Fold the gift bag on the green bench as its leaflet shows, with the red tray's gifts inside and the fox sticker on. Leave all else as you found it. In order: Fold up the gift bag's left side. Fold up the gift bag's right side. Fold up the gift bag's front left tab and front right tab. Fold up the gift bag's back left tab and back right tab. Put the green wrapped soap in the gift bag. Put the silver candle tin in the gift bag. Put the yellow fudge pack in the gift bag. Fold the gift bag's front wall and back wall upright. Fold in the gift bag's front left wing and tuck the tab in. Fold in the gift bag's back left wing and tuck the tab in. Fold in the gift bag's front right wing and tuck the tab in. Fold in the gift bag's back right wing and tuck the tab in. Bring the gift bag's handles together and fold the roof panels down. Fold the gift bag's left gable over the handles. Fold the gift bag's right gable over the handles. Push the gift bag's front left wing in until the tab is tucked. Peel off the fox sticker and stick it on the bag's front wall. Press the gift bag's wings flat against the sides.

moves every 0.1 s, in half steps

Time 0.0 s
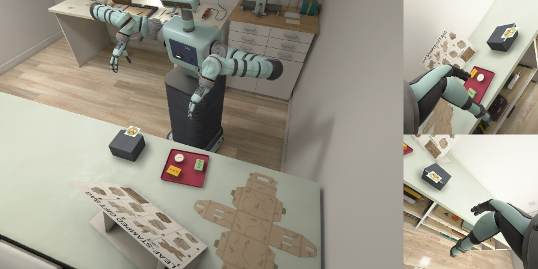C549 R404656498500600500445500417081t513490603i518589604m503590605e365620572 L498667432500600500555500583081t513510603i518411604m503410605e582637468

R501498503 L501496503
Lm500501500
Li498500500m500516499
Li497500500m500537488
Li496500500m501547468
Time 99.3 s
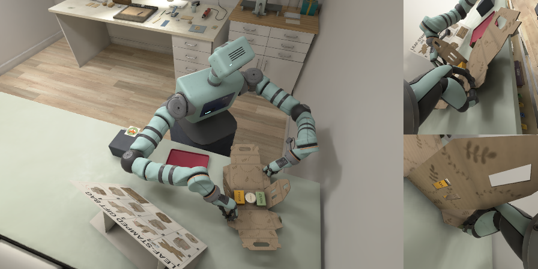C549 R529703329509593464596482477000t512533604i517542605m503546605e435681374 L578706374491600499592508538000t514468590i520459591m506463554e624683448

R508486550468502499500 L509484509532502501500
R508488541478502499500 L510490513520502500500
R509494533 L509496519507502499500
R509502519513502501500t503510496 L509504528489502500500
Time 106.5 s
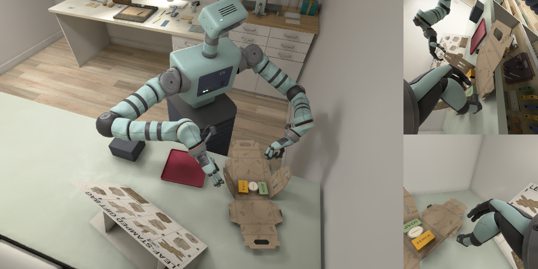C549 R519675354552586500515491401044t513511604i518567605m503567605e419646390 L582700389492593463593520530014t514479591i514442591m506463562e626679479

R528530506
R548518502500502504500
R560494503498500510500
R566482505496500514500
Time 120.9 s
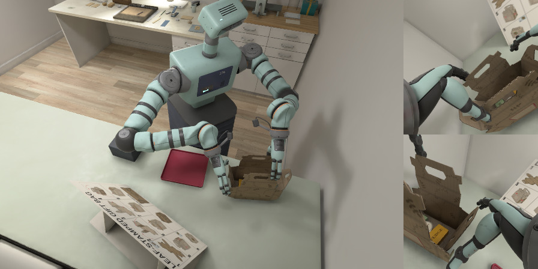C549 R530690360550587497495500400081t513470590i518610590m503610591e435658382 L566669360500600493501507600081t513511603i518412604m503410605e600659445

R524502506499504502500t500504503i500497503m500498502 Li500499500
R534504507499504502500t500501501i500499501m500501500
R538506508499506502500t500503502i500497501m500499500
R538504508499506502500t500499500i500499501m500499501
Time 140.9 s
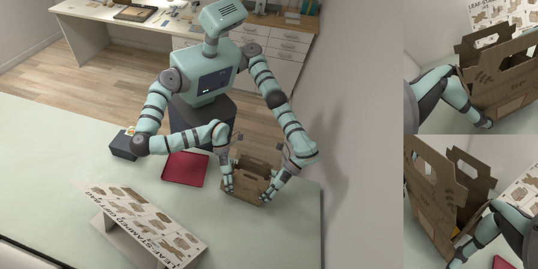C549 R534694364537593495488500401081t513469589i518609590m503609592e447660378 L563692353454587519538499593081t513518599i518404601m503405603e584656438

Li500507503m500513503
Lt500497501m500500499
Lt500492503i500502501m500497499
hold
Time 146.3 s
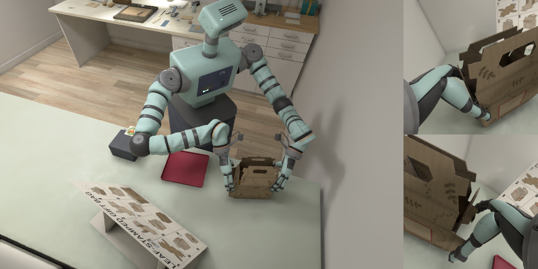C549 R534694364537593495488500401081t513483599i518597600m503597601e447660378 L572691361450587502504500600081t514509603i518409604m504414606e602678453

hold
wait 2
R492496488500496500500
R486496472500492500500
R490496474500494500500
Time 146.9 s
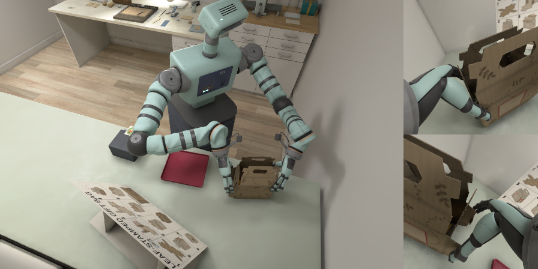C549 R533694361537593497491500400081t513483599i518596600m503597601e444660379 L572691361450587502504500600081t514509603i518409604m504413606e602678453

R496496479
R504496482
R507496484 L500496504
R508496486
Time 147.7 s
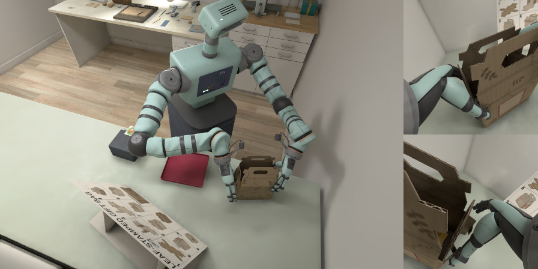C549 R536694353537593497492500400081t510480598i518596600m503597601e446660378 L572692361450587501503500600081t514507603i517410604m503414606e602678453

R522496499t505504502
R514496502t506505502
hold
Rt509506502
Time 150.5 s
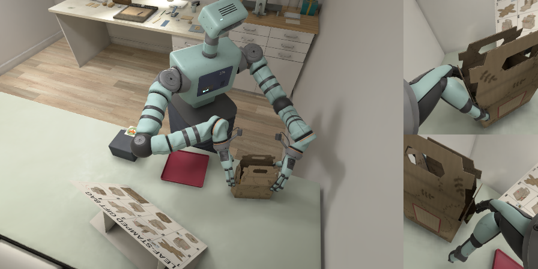C549 R536695370537593497493500400081t513482599i516599599m503597601e449661378 L572691361450587502505500600081t512508603i518412604m504414606e602678453

R518498508i502495503
R519498506i503494502
R513496506
Ri504493503
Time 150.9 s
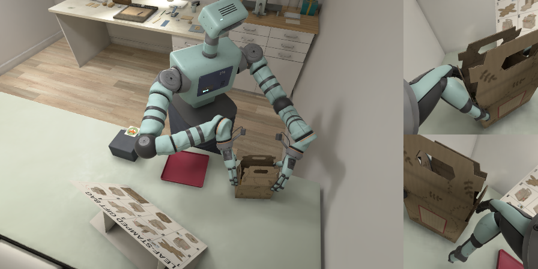C549 R539695370537593497492500400081t513482599i515599599m503597601e452662377 L573691361450587502505500600081t512508603i518412604m503414606e602678453

hold
Ri505492504
Rt500502501m500498502 Lt502494501i499508502m500504500
R495496502t500507504i504489506m500492504 Lt501498500i500503501m500501500
R484494497t500510505i503486507m500488504 Lt500501500i500499500m500499500
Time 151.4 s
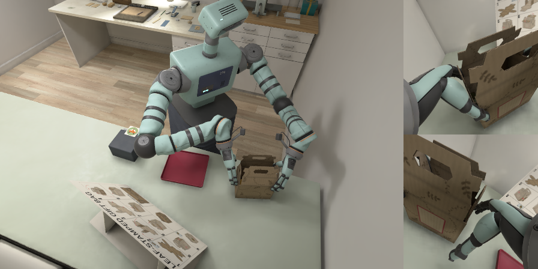C549 R538694370537593497492500400081t513486602i517595602m503592604e452661378 L573691361450587502505500600081t511509603i517411604m503413606e602678453

R478492495t500509504i502485505m500487502 Lt500501500i500499499m500499500
R476490496t500512502i501487502m500489501 Lt500501500i500499499m500498499
R477476498t500510501i500490500m500488500 Lt501500501i500498499m500497499
R480460500t500511500i500489500m500488500 Lt501504499i500494496m500493497
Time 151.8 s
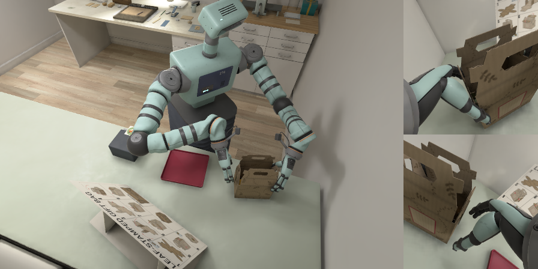C549 R533691369537593497493500400066t513499605i518578605m503577605e446659378 L572691361450587502504500600081t511513602i517408602m503411605e602678453

R488444501t500510500i500488500m500488500 Lt502511494i501487491m500488493
R496434500t500511500i500488500m500488500 L503494503t501510494i500488492m500491495
R498438490498504495500t500511500i500488500m500488500 L516484503t501506495i500494496m500496497
R499446482497508488500t500510500i500488500m500488500 L531470503t500499500i500500501m500499500
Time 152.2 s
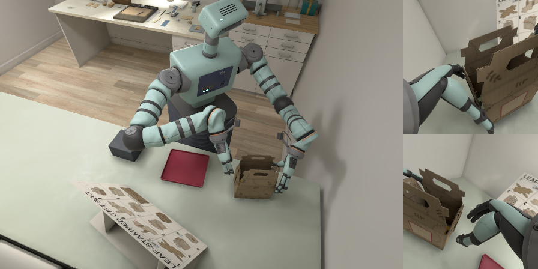C549 R531678367540591496491499400038t513512605i518563605m503562605e444651378 L575689361450587502504500600081t513523597i518397595m503402600e603677453

R506450481496508485500t500510500i500495500m500495500 L534442502497498497500t500497501i500504503
R514452482493506482500t500510500i500495500m500495500 L526414501496496494500i500505503
R522454486492504479500t500503499i500496499m500498499 L495400502494496493500
R528458491490500478500t500501500i500497500m500498500 L465406504491494491500t501499501
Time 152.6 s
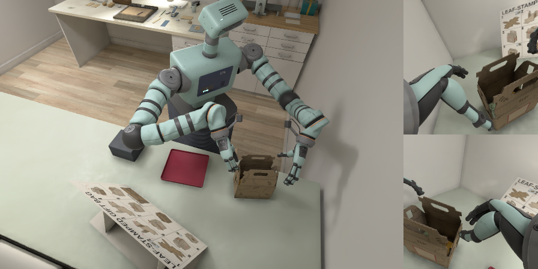C549 R536668362553584490487496401023t513520604i518556605m504556605e444649378 L577671361454589497501504600081t513520598i518402598m503401600e606668451

R537466495491498476500t500502500i500499500 L453446507493492492500i500500501
R542474499491496476500t501510498i500496499m500498500 L450488508496494494500t500499500
R547480503491494476500t500502500i500501500m500499500 L463516505t499500500
R548486506492494479500t500501500i500501500 L478530501
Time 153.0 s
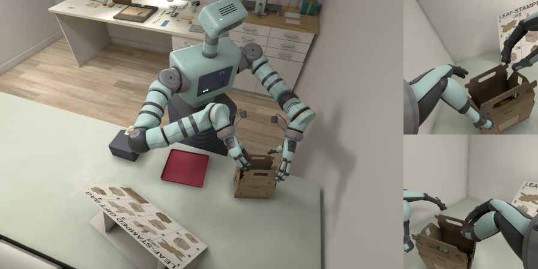C549 R546663362567573487489492401017t513525604i518554605m504555605e448653377 L567670361458591493498507600081t513519599i518401599m503401600e605667450

R531492505495496487500t500497501 L491522500
hold
Rt500499500
L498496505
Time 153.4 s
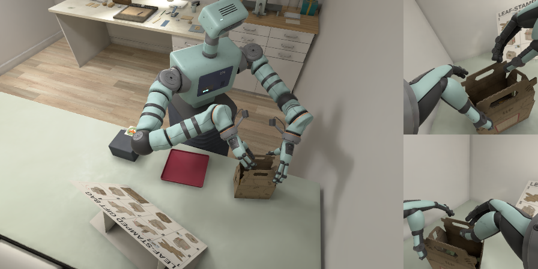C549 R548662362570570486490491401020t513523605i518555605m504555605e450655377 L567672361458590493498507600081t512519599i517402599m503401600e604669450

hold
Lt494500499i501504502m500504503
Lt495494503i501510504m500510503
L501496503t497488505i501510504m500510502
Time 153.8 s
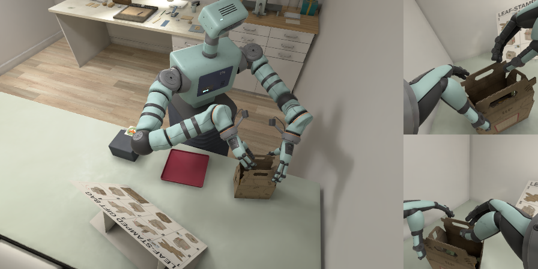C549 R548662362570570487490491401020t513523604i518555605m504555605e450655377 L567672361458590493498507600081t508517600i518408602m503407603e604669450

Lt500492503i501510503m500510502
R500496504 Lt502486504i501510502m500510501
Lt501483504i500510502m500509501
Lt501485503i500510501m500508501
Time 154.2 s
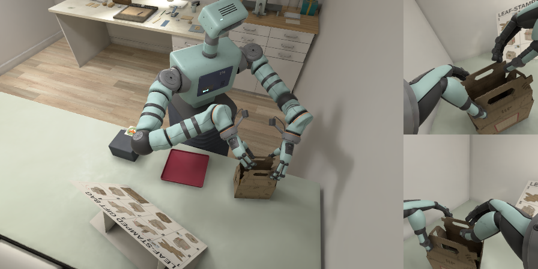C549 R548662362570570486490491401020t513523604i518555605m504555605e450655377 L567672361458590493498507600069t509501605i519420605m503419604e604669450

Lt502484503i499510501m500507501
Lt504483501i499510500m500507501
Lt506482500i499509500m500507501
Lt506485500i500510500m500507501
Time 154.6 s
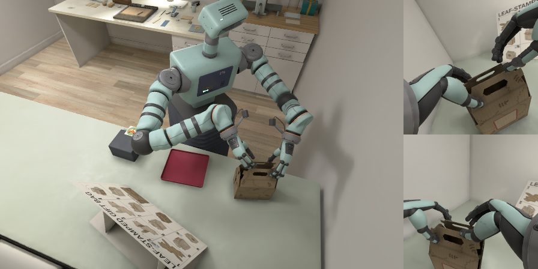C549 R548662362570570487490491401020t513523604i518555605m504555605e450655377 L567672361458590493498507600043t513484607i518430605m503427606e604669450

Lt504490499i500509499m500507500
Lt501494499i500507500m500508500
Li500504500m500508500
Lt499498500m500507500
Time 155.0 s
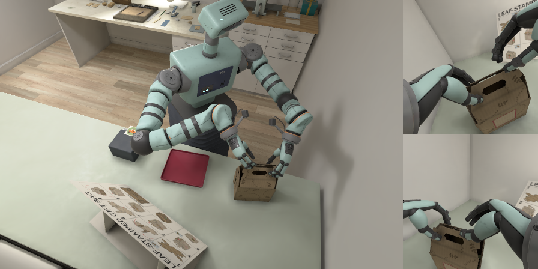C549 R548662362570570487490491401020t513523604i518555605m504555605e450655377 L567672361458590493498507600031t514480606i518437605m503434606e604669450

L500496500t501497500i500503500m500508499
L501496498
hold
hold
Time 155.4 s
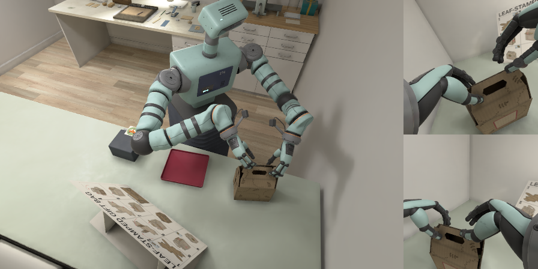C549 R548662362570570487490491401020t513523604i518555605m504555605e450655377 L567672360458590493498507600028t515480607i518440605m503438606e604669450

R501522503498506499500t500501500m500499500 L495500496498502499500m500505499
R503546503498510499500t500505500i500496500m500495500 L490504489498506499500
R503536503 L486510492497504501500
R499518502499502502500t500505500i500496500m500501500 L485514500496500500500m500501500
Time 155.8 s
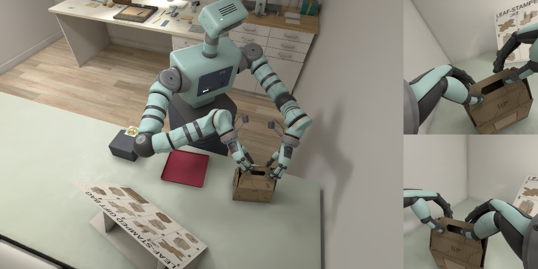C549 R549669362570570483486490402014t513527604i518552605m504553606e451660377 L565674359458590493501508600027t515480607i518440605m503442605e602669449

R500508500t500501500i500500499m500500499 L482518505496498500500m500502500
R501504498t500507498i500497499m500497499 L481522503496498500500
R500504496t501513495i499493497m500494498 L484524502496498500500m500504499
R500504496t502516493i499490497m500493498 L488524501496498500500
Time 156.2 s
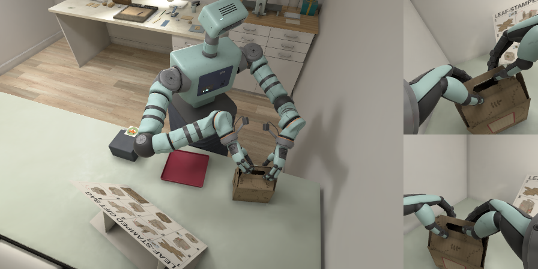C549 R549671361569570482486489402005t513532603i517548603m504552604e451661378 L562677359458590489499512599029t515482607i518440605m503441605e601673450

R500508496 L493526501496496500500
R498512495t501513495i500493498m500493498 L495528502496496500500
R500516496 L497526501496498500500
R499518497i500492497 L498524499
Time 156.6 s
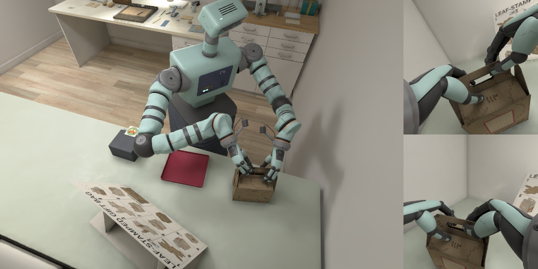C549 R549673361569570482486489402001t514534602i517547604m504549604e451662378 L561682359458589485498516599024t517478606i518440605m503444605e601677452

R498516499t500511496 L498524499498498499500
R500514500t499508497i500494498m500497499 L500522500
R500512500t499505498i500497499m500498500 L498518499
Rt500502499i500499500m500500501 L498514499
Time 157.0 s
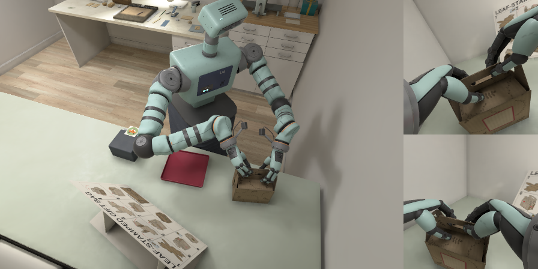C549 R549676361569570482486490402001t513534602i518546603m504548604e450664378 L561684359458589484497516599023t519478606i518440605m503444605e600679453

Rt500501500i499500500
R500498500t500499500i500501500m500501500 L500498500500500500500
Rt500501500m500499499
Ri500499500m500499500
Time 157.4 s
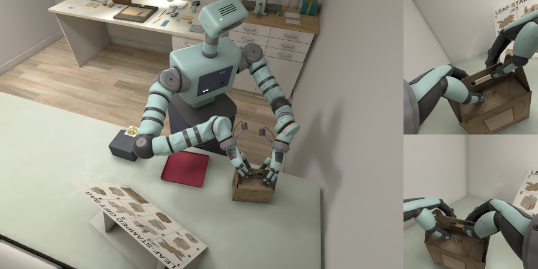C549 R549677360569570483486490402003t513533603i518548604m504549604e450664378 L561684359458589485497516599024t518479606i518440605m503445604e601679453

Lt498497500
hold
Rt500500501i500500501
Rt500499500
Rt500499500 Lm500501500
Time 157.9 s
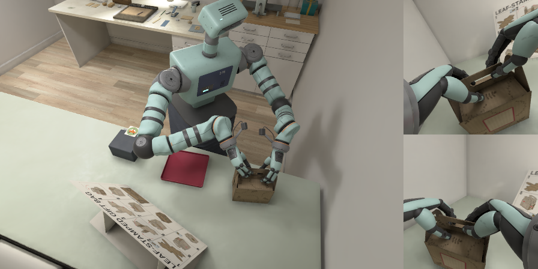C549 R548677360569570482486490402004t513532604i518548605m504549605e450664378 L561684359458589484497516599023t518478607i518440605m503444604e601679453

R500500500 L500508504
R500502500i500501500 L501516507
Rt500500501 L501516507
L500514504
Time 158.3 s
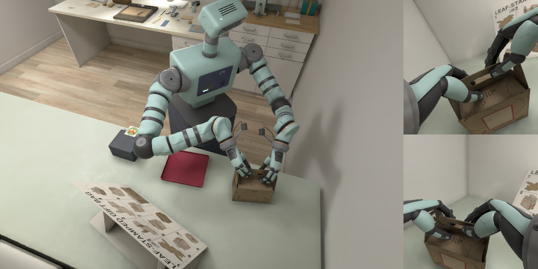C549 R548677360569570482486490402005t512531604i518548605m504548605e450665379 L561685360458589484497516599020t519474606i518440605m503443605e601680454

Rt500499501i500501500m500501500
hold
Rt500499500
Rt500501500m500499500
R497496497501502498500t500505500i500496500m500495500
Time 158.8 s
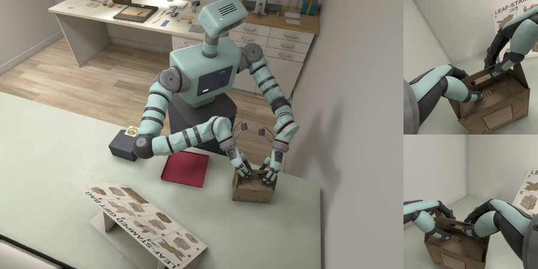C549 R548677360569570482485490402006t512531604i518549605m504549605e450665379 L561685360458589484497516599020t519474606i518440605m503443605e601680454

R491494491501506498500
R493494492t501500500i500496500m500495500
R496494498t500499499i500495500m500500499
Rt501508498i500498499m500498499
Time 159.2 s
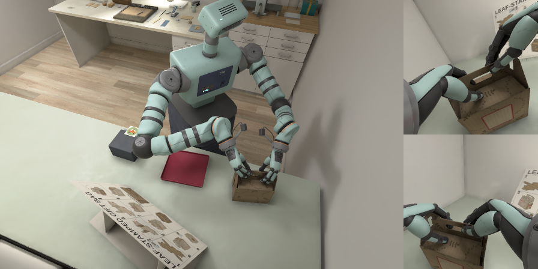C549 R547676359569570481483490402003t513530605i518545606m503546605e449664379 L561685360458589484497516599020t519474606i518440605m503443605e601680454

Rt501517495i499494497m500496498
Rt502523491i499490495m500493497
Rt502522490i499488494m501492496
Rt502520491i499487494
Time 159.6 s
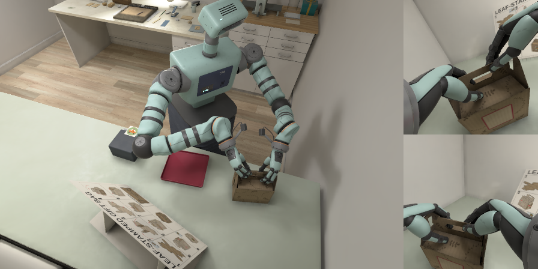C549 R547676359569570481483490402000t513535604i517545605m504546606e449664379 L561685360458589484497516599020t519474606i518440605m503443605e601680454

Rm501491496
Ri500487494
R497500501 L501496503t499501500m500501500
R497502501 L501478503t500501500m500499500
R499502502 L501452494506506501500i500499500m500498500
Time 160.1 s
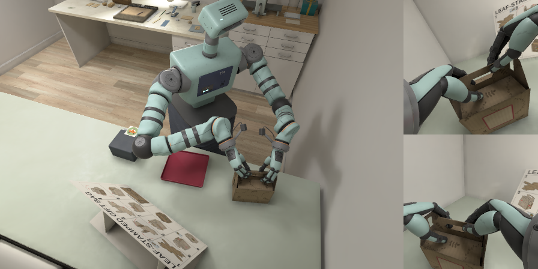C549 R547676359569570481483490402000t513534604i516545605m504545606e449664379 L562683360458589485497516599020t518475606i518440605m503443605e601679453

L505432485518514499500t501502500i500498500m500497500
R499502502 L520430485521514498500t498509499i500493500m500493500
L541440492518510499500t496510499
L563460495511504494500t495507499i500496500m500497500
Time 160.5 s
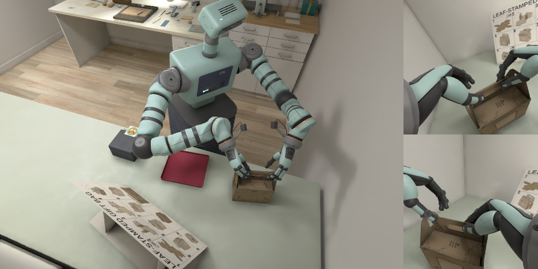C549 R547677359569569481483490402000t513534604i516545605m504545606e449664379 L566670357458591501507502600032t517481606i518435605m503437605e600662445

L576482497503502488500i499500500m500501500
L556508501500500491500t498500499i500503500
L523534502i500504500
L497538503i500504500
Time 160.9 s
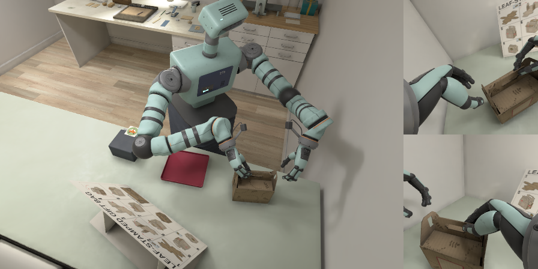C549 R547677359569570481483490402000t513534604i516545605m504545606e449664379 L578672356462593503507500600034t514483605i518436605m503438605e602659446

L485526504t499500500
Rt500519492m500491495 L488514503
hold
hold
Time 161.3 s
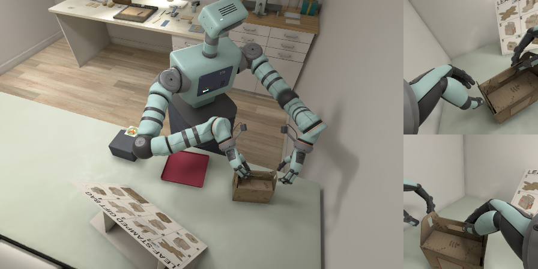C549 R547676359569569481483490402000t512534605i516545605m503545605e449664379 L576676356463593503507500600032t513483605i518438605m503438605e602662447

Lt500499500
L497498503t500495500i500504500m500504500
R498504504 L490498502500502500500
L488496503t500495500i500504500m500504500
R499504502 L488496503t500495500i500504500m500504500
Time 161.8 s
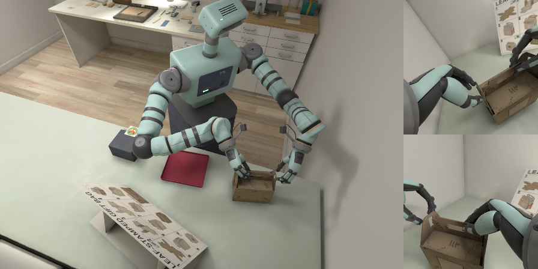C549 R547677359569569481483490402000t512534605i516545605m503545605e449665379 L574676356463593503508500600024t513479605i518442605m503442605e601663446

L488496503i500504500m500504500
L488498503t500498499i500502500m500501500
L488498503t500491497i500506498m500503499
L489500504t501484495i500510497m500505498
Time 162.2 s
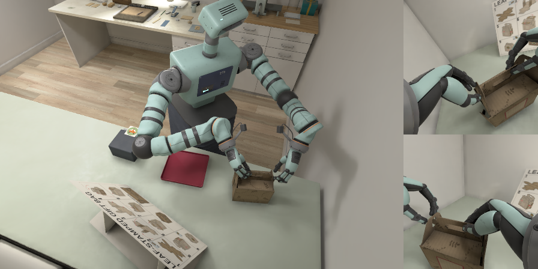C549 R547677359569569481483490402000t512534605i516545605m503545605e449665379 L572676357463593503508500600016t513474604i518446605m503445605e601663446

L489500504t501482494i500512496m500506498
L488500503t501488496
L489500504t499512504i500493503m500497502
L494498504m500496502
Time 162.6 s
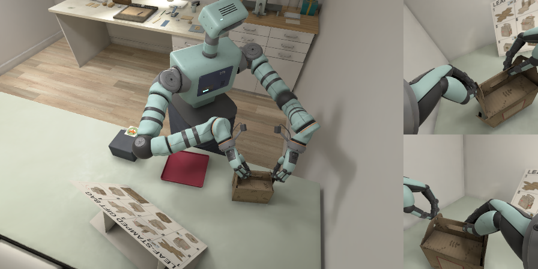C549 R547677359569569481483490402000t512534604i516545605m503545605e449665379 L570676357463593503508500600000t513462600i518453603m503450603e600664446

Lt500515505i500492503
Lt500507502i500492503
Lt500502500i501492502
R499498502500500500500 Li501491502
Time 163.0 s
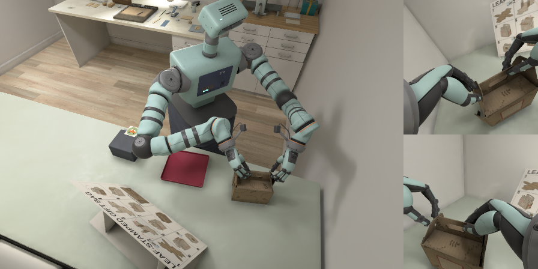C549 R547677359569569481483490402000t512534604i516545605m503545605e449665379 L570676357463593503508500600015t513475605i517450605m503446605e600664446

Li501491501
R501498503 Li500493501
hold
R501496503
